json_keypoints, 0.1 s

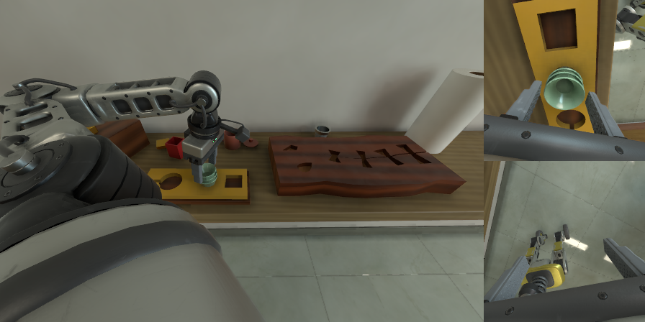R 328 -236 378, 0 0 -100, 0 -100 0, 110. L 233 384 79, -7 12 -99, -86 -50 0, 66. Base. Head 50 41. Camera 94 65 402, 48 58 -66, 77 -64 0
{"right": {"points": [327.9, -236.1, 498.0, 328.1, -171.0, 378.0, 327.9, -301.0, 377.9]}, "left": {"points": [241.3, 370.0, 197.9, 195.7, 362.8, 79.2, 269.6, 405.8, 79.0]}, "base": [0.0, 0.0, 0.000], "head": [0.878, 0.721]}

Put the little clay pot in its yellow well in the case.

{"right": {"points": [327.9, -236.1, 498.0, 328.2, -171.0, 378.0, 327.9, -301.0, 377.9]}, "left": {"points": [247.1, 374.5, 219.3, 201.9, 367.3, 100.4, 276.1, 409.9, 100.4]}, "head": [0.879, 0.718]}
